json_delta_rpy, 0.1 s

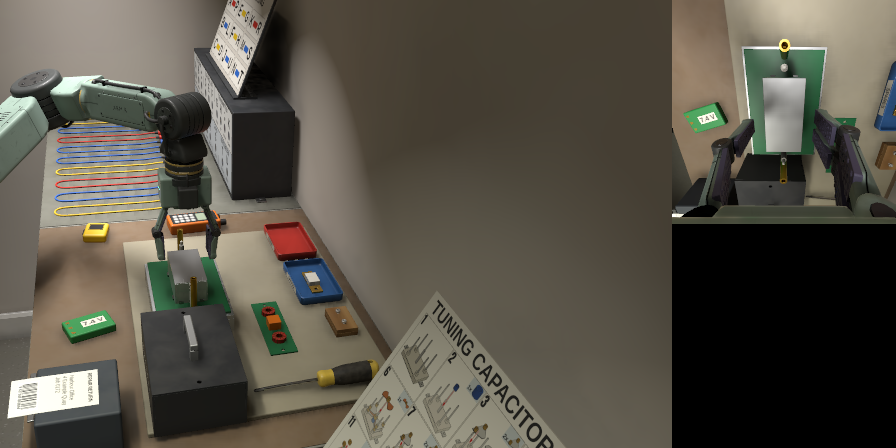R 609 34 127, 0 0 -100, 100 0 0, 74. Base. Camera 474 -1078 750, 31 84 -45, 95 -31 7

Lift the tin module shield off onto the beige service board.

{"arm": {"position": {"x": -0.2, "y": 0.0, "z": -10.9}}}
